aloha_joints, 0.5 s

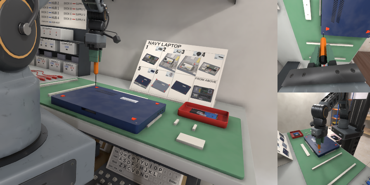R joints -35 45 68 0 66 -80, 526 331 158, 0 0 -100, -91 -42 -1, 18. Torso joints 540. Base. Camera -9 -317 257, 78 57 -27, 61 -78 12
[-0.616, 0.790, 1.195, 0.002, 1.151, -1.392, 0.19, 0.540, 0.000, 0.000, 0.000]

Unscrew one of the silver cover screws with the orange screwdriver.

[-0.612, 0.799, 1.145, -0.003, 1.193, -0.767, 0.09, 0.540, 0.000, 0.000, 0.000]
